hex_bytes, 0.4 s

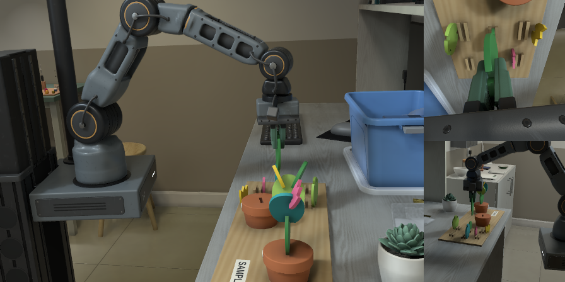R 142 318 1072, 0 100 0, -100 0 4, 6. Base. Camera 498, -1 28 96, 100 5 0

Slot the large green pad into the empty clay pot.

B63A057F97F280F728FF4800800800
